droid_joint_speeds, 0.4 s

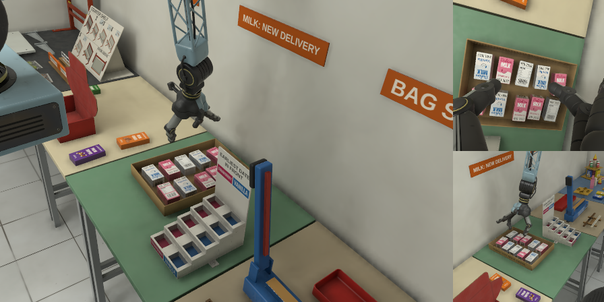R joints -14 66 -1 101 90 16 -77, 700 230 190, 14 31 -94, 99 2 16, 82, tips 0 -60 176, 30 123 159, 0 45 178, -30 121 160. Torso joints 888. Camera -39 -698 925, 59 57 -57, 73 -67 8

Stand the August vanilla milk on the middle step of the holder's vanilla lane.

[-0.56, 0.32, -0.66, -0.43, -0.69, 0.18, 1.37, 0.62, 0.000, 0.027, 0.000, 0.000, 0.000, 0.000, 0.000, -0.018, 0.000, 0.000, 0.000, 0.000, 0.001]
